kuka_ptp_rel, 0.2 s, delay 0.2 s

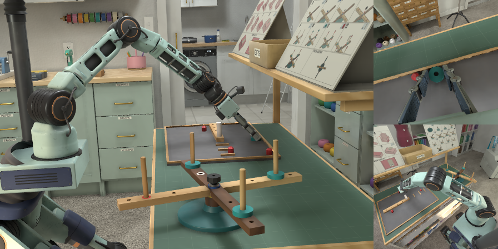R joints -47 51 -23 82 -28 17 -116, 708 303 778, 67 -2 -74, -3 -100 0, 40. Torso joints 200. Base. Camera 336 -1324 1204, 7 97 -22, 100 -8 -4

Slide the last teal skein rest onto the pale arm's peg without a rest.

PTP_REL {A1 -3.75, A2 -4.60, A3 -4.70, A4 6.11, A5 -0.33, A6 1.57, A7 4.39}
GRIP(27.9)
